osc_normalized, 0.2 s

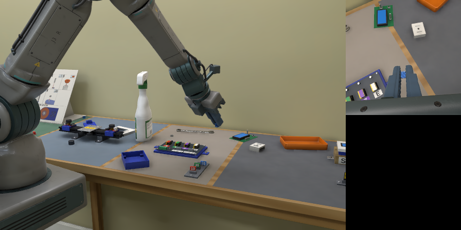R 560 -301 120, 61 -16 -77, -26 -97 0, 8. Base. Camera -357 -737 382, 81 53 -23, 55 -84 -1

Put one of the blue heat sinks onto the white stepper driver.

[0.027, 0.172, -0.065, -0.009, 0.007, 0.233, 1.00, 0.000, 0.000, 0.000]
